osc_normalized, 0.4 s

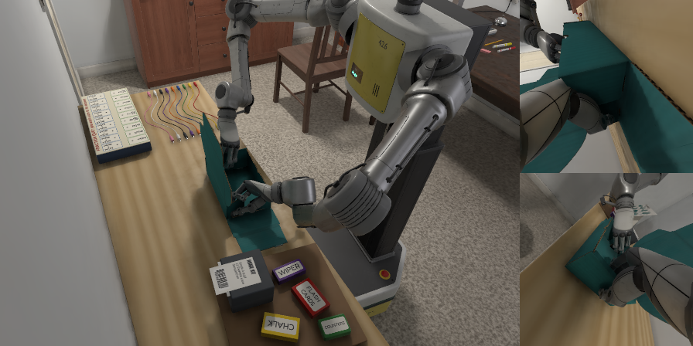R 532 -140 36, 35 8 -93, 1 100 9, 18, tips 17 42 133, 25 77 135, 7 76 134, -10 44 68. L 568 79 26, 86 10 -50, -11 99 1, 0, tips 17 -42 133, 26 -57 134, 6 -55 134, -11 -46 60. Base. Camera 778 806 911, -27 -67 -69, -94 35 3

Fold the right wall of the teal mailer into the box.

[0.002, 0.024, 0.003, -0.114, 0.006, -0.058, 1.00, 0.000, 0.021, -0.009, 0.000, 0.000, 0.000, 0.003, -0.010, 0.003, 0.000, 0.007, -0.025, 0.000, 0.000, 0.000, 0.000, 0.000, 0.000, 1.00, 0.000, 0.000, 0.000, 0.000, 0.000, 0.000, 0.000, 0.000, 0.000, 0.000, 0.000, 0.000, 0.000, -0.001, -0.001]
